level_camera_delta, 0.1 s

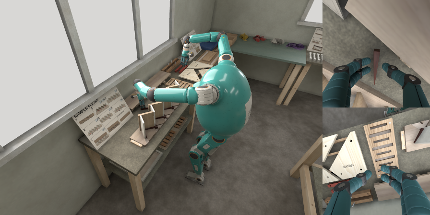R 225 824 1604, 0 100 0, -67 0 -75, 20, tips 0 -19 145, 12 18 147, -12 18 146. L -166 1019 1211, 12 99 0, -12 1 99, 25, tips 0 22 145, 12 -20 147, -12 -20 146. Base. Camera 1064, 0 65 76, 100 1 0

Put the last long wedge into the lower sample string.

R500500500500500500501t500500500i500500500m500500500 L502513500500500500501t500500500i500500500m500500500
